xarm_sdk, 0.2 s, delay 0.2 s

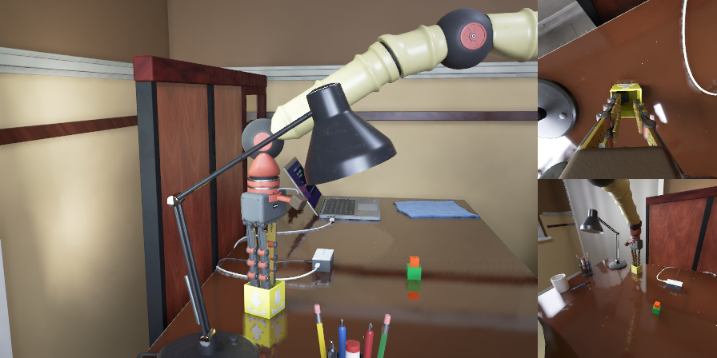R 488 684 822, 0 -1 -100, 39 -92 1, 25. Camera -304 1208 1187, 82 -55 -17, -56 -83 -1
arm.set_servo_cartesian([488.3, 683.6, 822.0, 179.7, 0.3, 23.2])
arm.set_gripper_position(159)

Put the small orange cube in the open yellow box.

arm.set_servo_cartesian([482.9, 639.4, 871.8, 179.7, 0.3, 26.0])
arm.set_gripper_position(268)
